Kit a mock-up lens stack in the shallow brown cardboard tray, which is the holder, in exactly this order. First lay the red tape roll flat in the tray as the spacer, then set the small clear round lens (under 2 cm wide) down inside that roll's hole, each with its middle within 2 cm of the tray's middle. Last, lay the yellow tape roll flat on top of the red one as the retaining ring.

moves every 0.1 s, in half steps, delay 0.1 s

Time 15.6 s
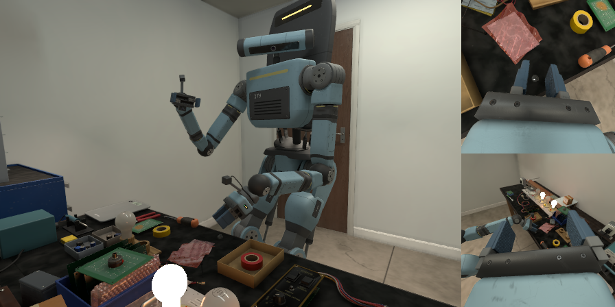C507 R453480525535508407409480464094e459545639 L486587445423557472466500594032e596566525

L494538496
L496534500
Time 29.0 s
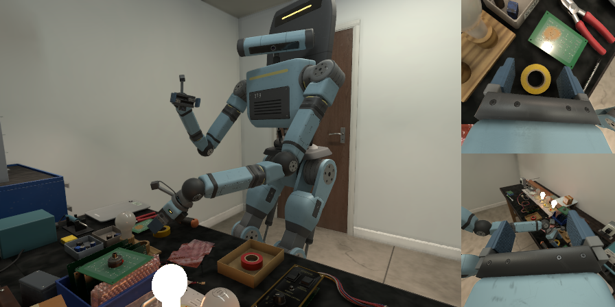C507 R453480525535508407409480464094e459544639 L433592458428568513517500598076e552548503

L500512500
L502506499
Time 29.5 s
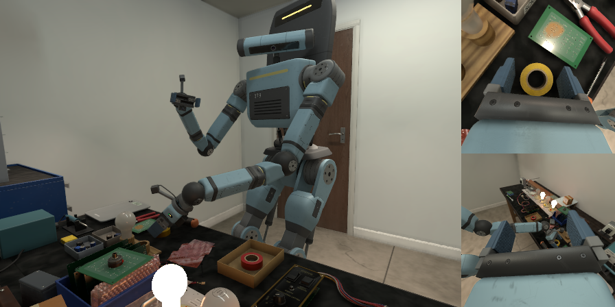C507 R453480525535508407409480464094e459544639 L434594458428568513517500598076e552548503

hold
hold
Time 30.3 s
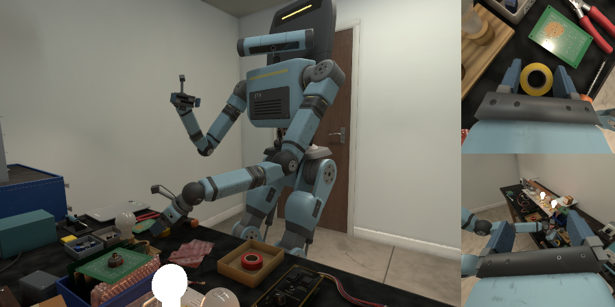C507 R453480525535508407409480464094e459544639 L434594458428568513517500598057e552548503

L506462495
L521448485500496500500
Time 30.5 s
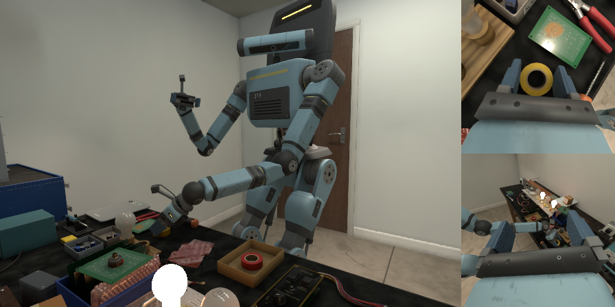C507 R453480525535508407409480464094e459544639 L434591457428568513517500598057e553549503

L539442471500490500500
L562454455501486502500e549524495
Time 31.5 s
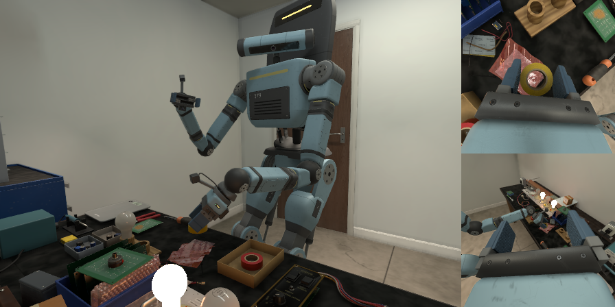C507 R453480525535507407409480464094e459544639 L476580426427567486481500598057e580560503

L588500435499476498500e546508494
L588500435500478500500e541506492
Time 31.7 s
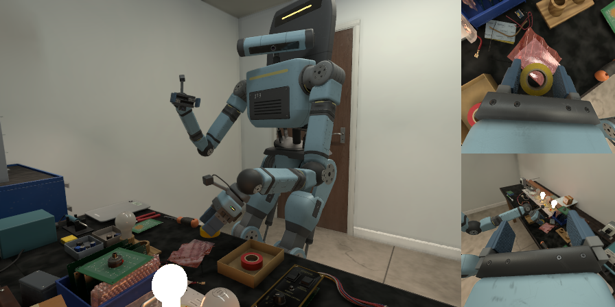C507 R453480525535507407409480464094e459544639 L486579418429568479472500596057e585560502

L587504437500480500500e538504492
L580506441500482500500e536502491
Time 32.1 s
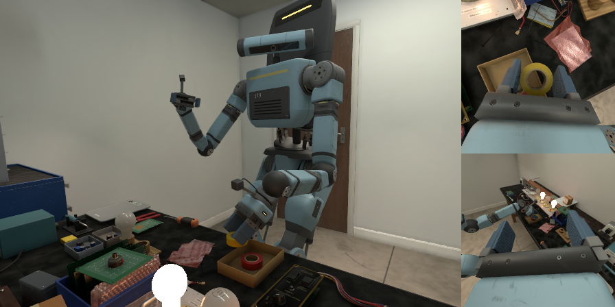C507 R454480525535508407409480464094e459544639 L502581407432567471460500592057e593561500

L528520479
L512514492500498500500
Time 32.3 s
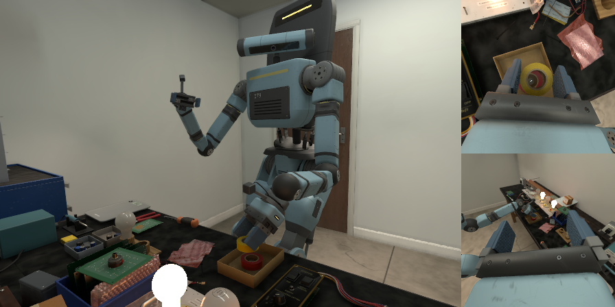C507 R454480525535508407409480464094e459544639 L507582403433567470458500591057e594561499

hold
hold
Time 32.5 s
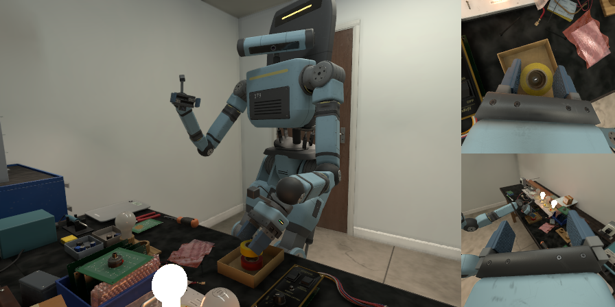C507 R453480525535508407409480464094e459544639 L507584403433567469458499591057e594561500

L500500500
L500502500
L500508500
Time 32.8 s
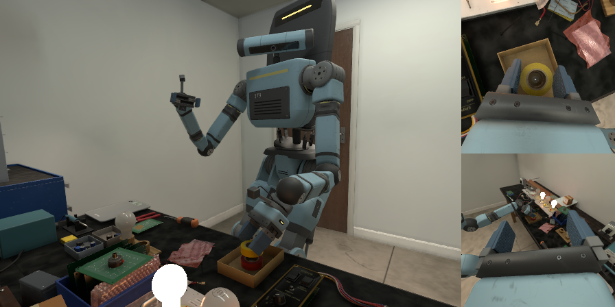C507 R453480525535508407409480464094e459544639 L507584403433567469458500591057e594561500

L498514501
L499518503
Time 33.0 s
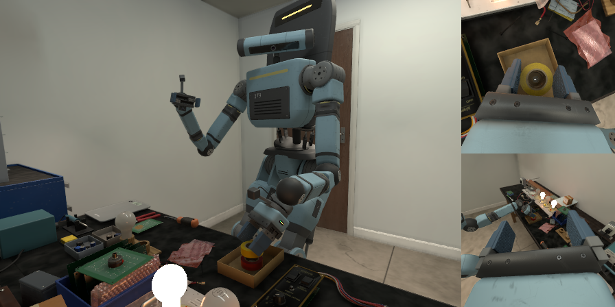C507 R453480525535508407409480464094e459544639 L507585403433567469458500591057e594561500

L501518502
L500514500
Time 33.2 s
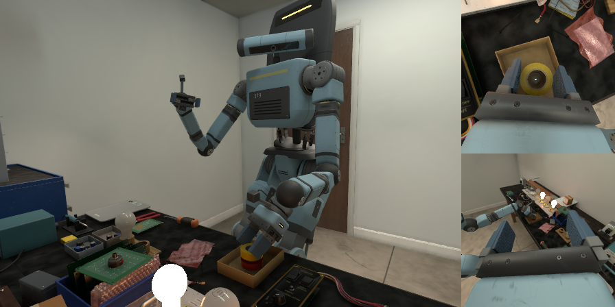C507 R453480525535508407409480464094e459544639 L507587403433567469458500591057e594561500

L500508500500500500512
hold
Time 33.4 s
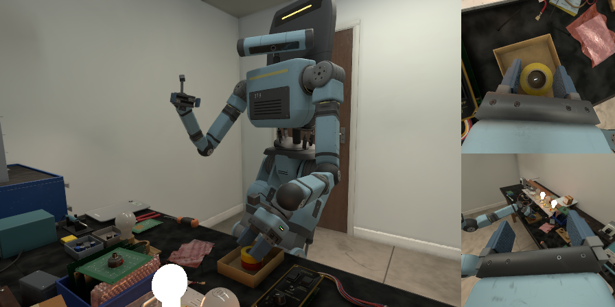C507 R453480525535508407409480464094e459544639 L507588403433567469458500591057e594561500

hold
hold
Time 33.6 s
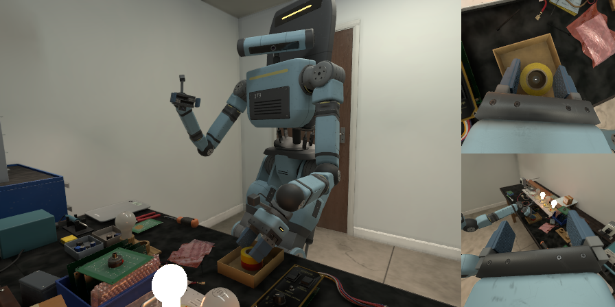C507 R453480525535507407409480464094e459544639 L507588403433567469458500591069e594561500

hold
hold
L500482500
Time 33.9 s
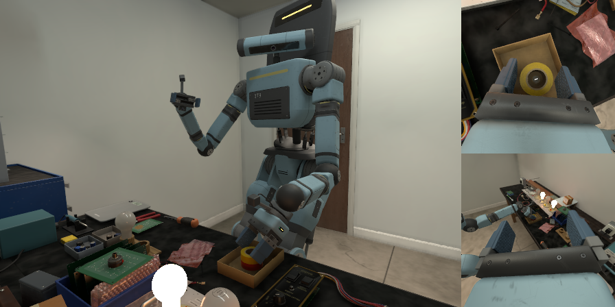C507 R453480525535508407409480464094e459544639 L507588403433567469458500591069e594561500

L500464500500500500525
L508442503e511500495
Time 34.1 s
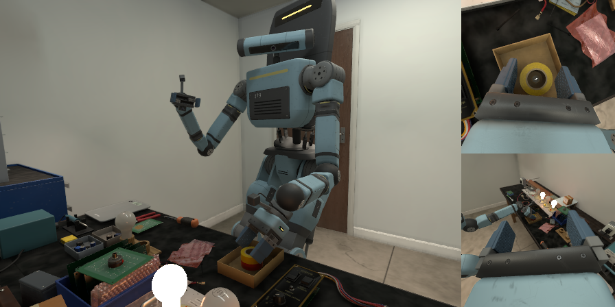C507 R453480525535508407409480464094e459544639 L507585403433567469458499591069e594561500

L518428509
L539424518
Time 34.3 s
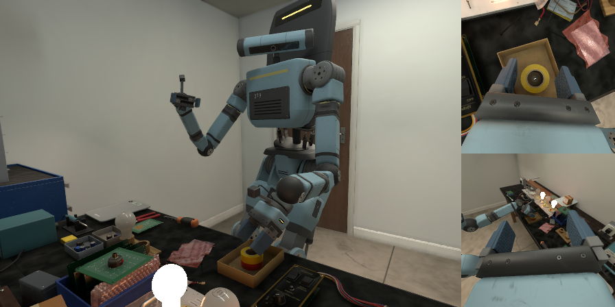C507 R453480525535508407409480464094e459545639 L509579404433568469458500591083e596561500

L558428526
L565442530
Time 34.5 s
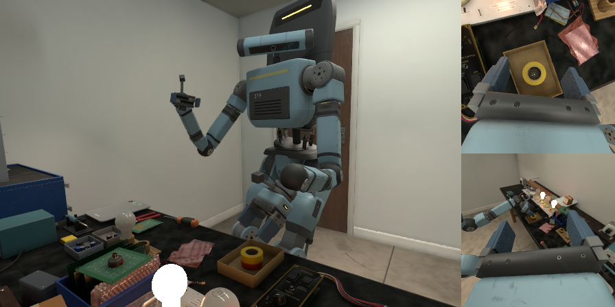C507 R453480525535507407409480464094e459545639 L514570406433568469458500591094e600562502

L559458528e549504517
L547470521
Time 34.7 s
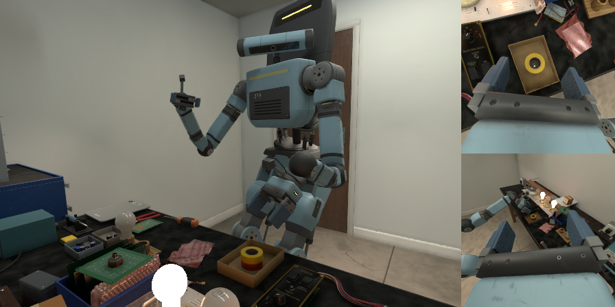C507 R454480525535507407409480464094e459544639 L521564410433567469458500591094e606563504

L531480513
L514492506
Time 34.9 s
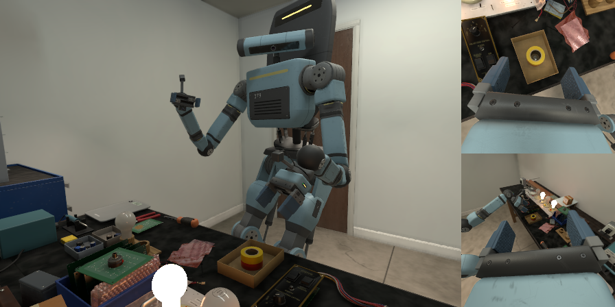C507 R454480525535507407409480464094e459544639 L525561412433567469458500591094e608563505

L505498502
hold
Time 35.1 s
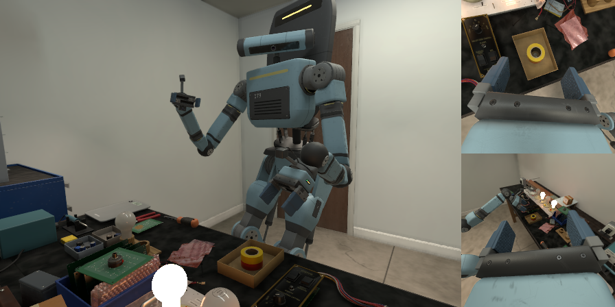C507 R454480525535507407409480464094e459544639 L527561412433567469458500591094e609563506

hold
hold
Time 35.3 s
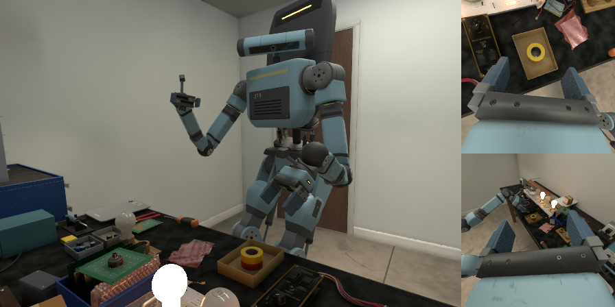C507 R454480525535508407409480464094e459544639 L527561412433567469458500591094e609563506

hold
hold
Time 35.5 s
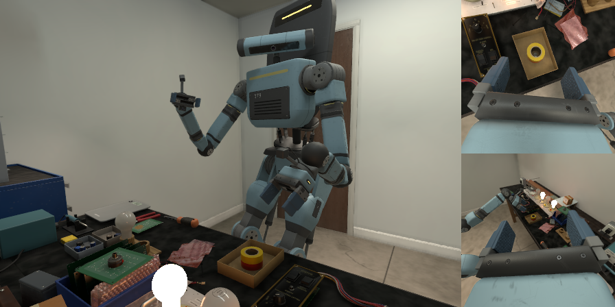C507 R454480525535508407409480464094e459544639 L527561412433567469458500591094e609563506

hold
hold
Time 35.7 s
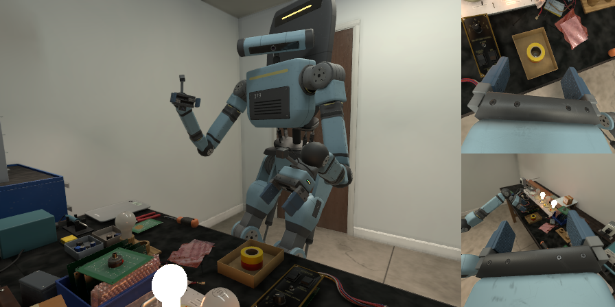C507 R453480525535508407409480464094e459544639 L527561412433567469458500591094e609563506

hold
hold
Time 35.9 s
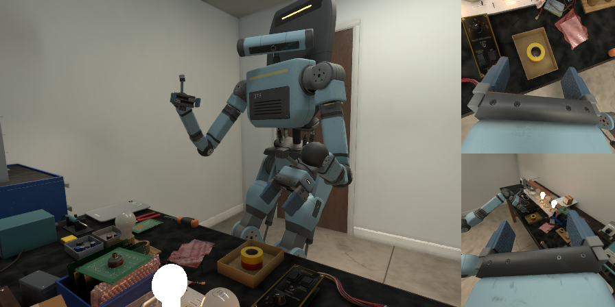C507 R454480525535508407409480464094e459544639 L527561412433567469458500591094e609563506

done
